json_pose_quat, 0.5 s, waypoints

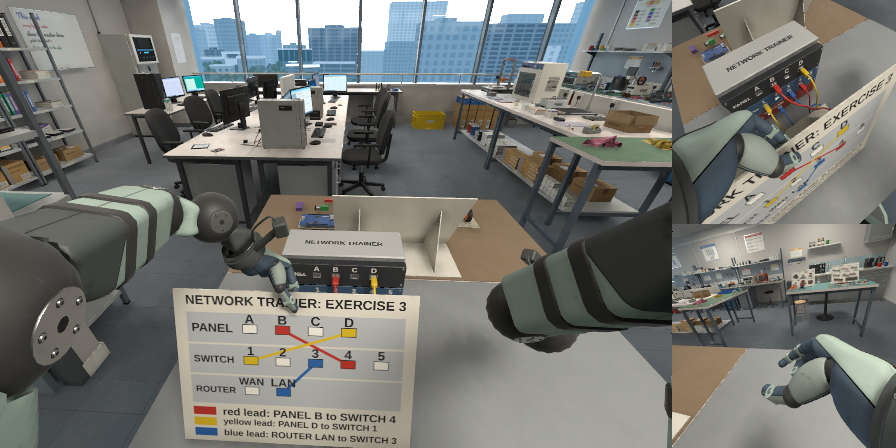R 450 -467 1126, 77 -31 -56, -38 -93 -1, 19, tips 13 17 104, 13 61 105, 5 36 62, -8 34 56. L 503 -8 1141, -53 -34 -77, -84 30 45, 2, tips 14 -29 103, 16 -44 105, 3 -44 103, -11 -43 102. Base. Camera 143 -17 1517, 84 -15 -52, -17 -99 0
{"right": {"position": [0.450, -0.467, 1.126], "rotation": [0.085, 0.866, -0.172, 0.461], "gripper": 0.019, "thumb": [0.013, 0.017, 0.104], "index": [0.013, 0.061, 0.105], "middle": [0.005, 0.036, 0.062], "ring": [-0.008, 0.034, 0.056]}, "left": {"position": [0.503, -0.008, 1.141], "rotation": [0.334, 0.592, -0.732, -0.036], "gripper": 0.002, "thumb": [0.014, -0.029, 0.103], "index": [0.016, -0.044, 0.105], "middle": [0.003, -0.044, 0.103], "ring": [-0.011, -0.043, 0.102]}, "base": [0.000, 0.000, 0.000]}

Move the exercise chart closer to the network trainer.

{"right": {"position": [0.450, -0.466, 1.126], "index": [0.012, 0.062, 0.105], "middle": [0.005, 0.037, 0.062]}, "left": {"position": [0.527, 0.012, 1.212], "gripper": 0.028, "thumb": [0.013, -0.019, 0.104], "index": [0.017, -0.058, 0.105], "middle": [0.003, -0.058, 0.105], "ring": [-0.011, -0.058, 0.102]}}
